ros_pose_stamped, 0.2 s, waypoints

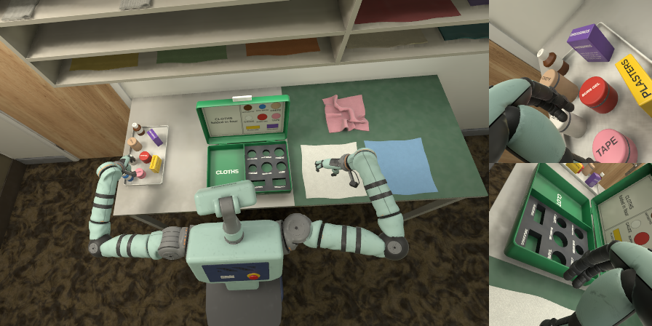R 367 -378 182, 0 0 -100, 46 89 0, 48, tips 13 9 104, 18 69 106, 3 70 105. L 480 496 105, -1 0 -100, -99 -13 1, 60, tips 13 -4 105, 17 -79 106, 4 -75 105. Base. Camera -11 -97 1209, 40 5 -92, -4 -100 -7
right_pose: {position: {x: 0.3671, y: -0.3784, z: 0.1823}, orientation: {x: -0.235, y: -0.972, z: 0.001, w: 0.000}}
right_gripper: {position: 0.0482}
right_thumb: {thumb_x: 0.0128, thumb_y: 0.0089, thumb_z: 0.1042}
right_index: {index_x: 0.0178, index_y: 0.0693, index_z: 0.1056}
right_middle: {middle_x: 0.0031, middle_y: 0.0701, middle_z: 0.1053}
left_pose: {position: {x: 0.4799, y: 0.4961, z: 0.1053}, orientation: {x: 0.752, y: -0.659, z: -0.004, w: 0.001}}
left_gripper: {position: 0.0601}
left_thumb: {thumb_x: 0.0128, thumb_y: -0.0044, thumb_z: 0.1049}
left_index: {index_x: 0.0175, index_y: -0.0791, index_z: 0.1058}
left_middle: {middle_x: 0.0036, middle_y: -0.0753, middle_z: 0.1052}
base: {forward: 0.0000, left: 0.0000, turn_left: 0.000}

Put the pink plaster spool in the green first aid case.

right_pose: {position: {x: 0.3672, y: -0.3786, z: 0.1820}, orientation: {x: -0.235, y: -0.972, z: 0.000, w: 0.001}}
right_gripper: {position: 0.0484}
right_thumb: {thumb_x: 0.0129, thumb_y: 0.0087, thumb_z: 0.1042}
right_index: {index_x: 0.0178, index_y: 0.0694, index_z: 0.1056}
right_middle: {middle_x: 0.0031, middle_y: 0.0702, middle_z: 0.1054}
left_pose: {position: {x: 0.4798, y: 0.4956, z: 0.0757}, orientation: {x: 0.753, y: -0.658, z: -0.004, w: 0.001}}
left_gripper: {position: 0.0589}
left_thumb: {thumb_x: 0.0129, thumb_y: -0.0036, thumb_z: 0.1047}
left_index: {index_x: 0.0175, index_y: -0.0763, index_z: 0.1053}
left_middle: {middle_x: 0.0036, middle_y: -0.0754, middle_z: 0.1052}
